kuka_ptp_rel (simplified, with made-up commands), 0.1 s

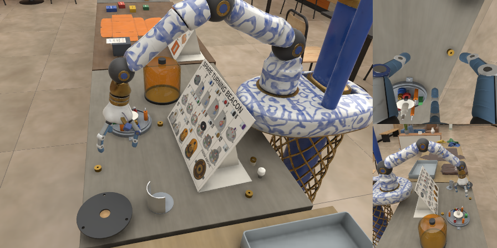R joints -10 57 -2 70 2 42 22, 679 97 103, 18 3 -98, 95 -26 17, 110, tips 0 -63 147, 54 31 147, -54 31 146. Torso joints 582. Base. Camera 635 848 722, -20 -77 -60, -97 23 4

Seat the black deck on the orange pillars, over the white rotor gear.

PTP_REL {A1 -1.48, A2 1.46, A3 0.63, A4 -2.70, A5 -0.52, A6 1.07, A7 -0.70}
GRIP(110.2)
